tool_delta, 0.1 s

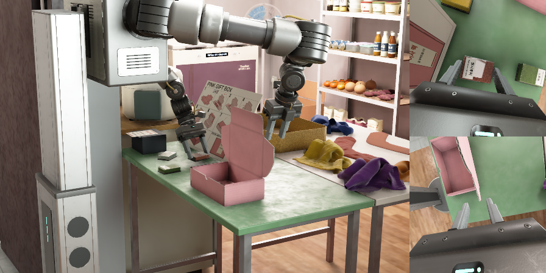R 219 477 1910, -18 93 31, 89 2 46, 39. L -25 669 2367, 33 85 -42, -79 1 -61, 70. Base. Camera 707, 0 24 97, 100 0 0

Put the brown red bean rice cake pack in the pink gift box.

R500499500 L527504465500500500497 B500500500
